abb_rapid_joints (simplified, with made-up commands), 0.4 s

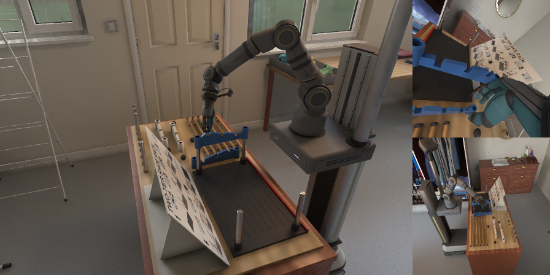R joints 19 25 -11 104 50 58 -111, 463 -101 176, -2 0 -100, 60 80 -1, 26, tips 13 20 104, 20 59 105, 5 59 105. Torso joints 586. Base. Camera 757 803 704, -25 -82 -51, -95 31 -2
MoveAbsJ [19.2,24.7,-11.0,104.2,49.7,58.3,-111.5], v10, fine, tool0;
g_MoveTo 26.4;
Set_thumb [12.9,20.0,104.2];
Set_index [19.9,59.1,104.9];
Set_middle [5.3,58.7,105.0];
Set_torso [586.1];
Set_base [0.0,0.0,0.0];

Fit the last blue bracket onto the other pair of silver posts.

MoveAbsJ [22.0,31.5,-8.3,100.8,44.5,66.2,-127.8], v100, fine, tool0;
Set_thumb [13.0,19.6,104.3];
Set_index [19.9,59.3,104.9];
Set_middle [5.2,58.3,105.0];
Set_base [0.1,0.0,0.0];
